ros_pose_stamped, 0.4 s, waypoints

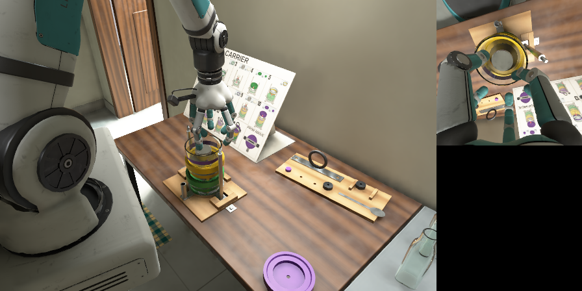R 422 275 934, -1 0 -100, 83 56 -1, 75, tips 0 -66 147, 20 -7 147, 23 31 147, -19 26 146, -50 -17 147. Base. Camera 132 -368 1384, 35 74 -57, 89 -45 -3
pose: {position: {x: 0.4221, y: 0.2753, z: 0.9339}, orientation: {x: -0.467, y: -0.884, z: 0.003, w: 0.002}}
gripper: {position: 0.0750}
thumb: {thumb_x: 0.0000, thumb_y: -0.0658, thumb_z: 0.1469}
index: {index_x: 0.0196, index_y: -0.0070, index_z: 0.1469}
middle: {middle_x: 0.0228, middle_y: 0.0308, middle_z: 0.1467}
ring: {ring_x: -0.0193, ring_y: 0.0259, ring_z: 0.1463}
little: {little_x: -0.0503, little_y: -0.0165, little_z: 0.1468}
base: {forward: 0.0000, left: 0.0000, turn_left: 0.000}

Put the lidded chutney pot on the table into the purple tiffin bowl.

pose: {position: {x: 0.4221, y: 0.2753, z: 0.9079}, orientation: {x: -0.467, y: -0.884, z: 0.003, w: 0.004}}
gripper: {position: 0.0752}
thumb: {thumb_x: 0.0000, thumb_y: -0.0660, thumb_z: 0.1469}
index: {index_x: 0.0194, index_y: -0.0075, index_z: 0.1469}
middle: {middle_x: 0.0230, middle_y: 0.0310, middle_z: 0.1467}
ring: {ring_x: -0.0195, ring_y: 0.0259, ring_z: 0.1463}
little: {little_x: -0.0501, little_y: -0.0168, little_z: 0.1467}
base: {forward: 0.0003, left: -0.0003, turn_left: 0.000}
